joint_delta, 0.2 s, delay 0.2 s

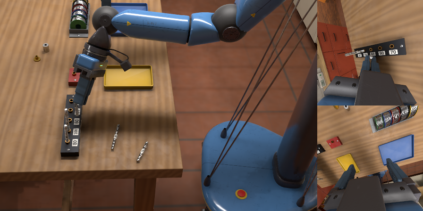R joints -22 44 64 0 -108 22, 631 4 191, 0 0 -100, 0 -100 0, 94. L joints 2 27 65 -33 -77 -17, 654 351 77, 25 54 -80, -24 -77 -59, 7. Torso joints 771. Camera 420 1193 925, 2 -71 -71, -99 -8 6

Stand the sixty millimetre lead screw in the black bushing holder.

L562501547646510787493
